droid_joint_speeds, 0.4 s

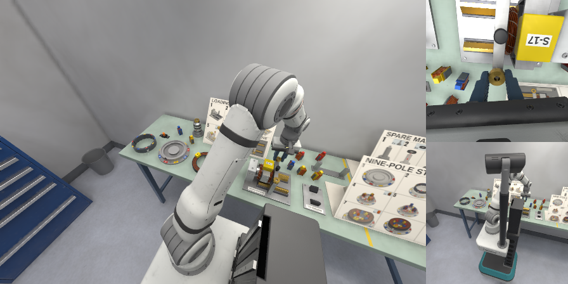R joints 119 27 102 0 50 -37, -196 -461 136, -1 0 -100, 99 14 -1, 26. Torso joints 506. Base. Head -69 44. Camera -48 73 691, 25 -67 -70, -94 -35 0

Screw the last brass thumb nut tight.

[0.01, 0.00, 0.00, 0.02, 0.00, 1.90, 1.00, 0.000, 0.000, 0.000, 0.000, 0.00, 0.00]
